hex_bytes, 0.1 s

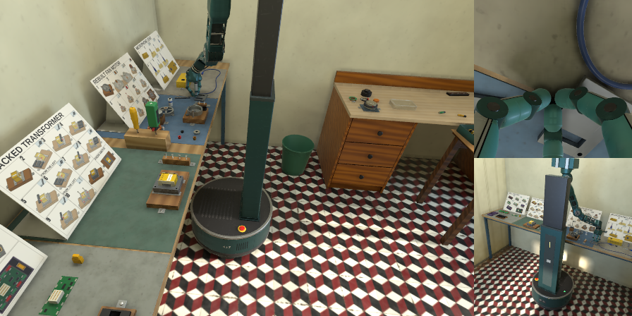R -233 755 1619, 0 100 1, 99 0 -16, 5, tips 0 -12 153, 10 6 153, -8 5 152. Base. Camera 1573, 3 61 79, 100 -4 0

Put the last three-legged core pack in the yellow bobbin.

80185F7FF800800800F54800800800800800800800800800800800800
